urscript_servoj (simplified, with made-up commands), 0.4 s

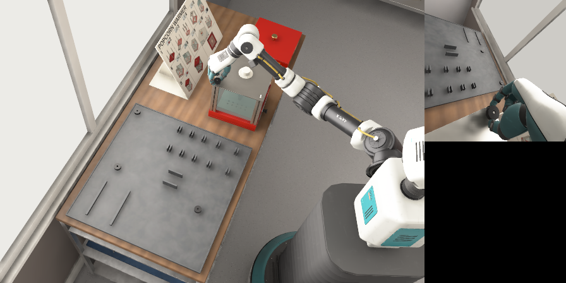R joints 51 51 66 61 -92 -36, 528 -568 237, 1 0 -100, 93 37 1, 10, tips 9 29 124, 21 64 125, 6 45 69, -10 41 62, -22 41 56. Torso joints 342. Base. Camera 641 518 1583, -6 -51 -86, -100 -1 8
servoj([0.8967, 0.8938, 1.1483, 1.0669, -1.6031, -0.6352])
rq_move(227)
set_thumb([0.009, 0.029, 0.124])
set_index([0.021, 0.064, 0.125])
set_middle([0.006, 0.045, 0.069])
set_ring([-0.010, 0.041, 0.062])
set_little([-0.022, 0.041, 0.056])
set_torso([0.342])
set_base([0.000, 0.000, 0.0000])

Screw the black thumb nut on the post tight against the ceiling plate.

servoj([0.8957, 0.8940, 1.1496, 1.0663, -1.6028, -0.6338])
rq_move(220)
set_thumb([0.017, 0.026, 0.124])
set_index([0.014, 0.068, 0.125])
set_middle([0.006, 0.045, 0.068])
set_little([-0.021, 0.041, 0.056])
set_base([0.000, 0.000, 0.0003])
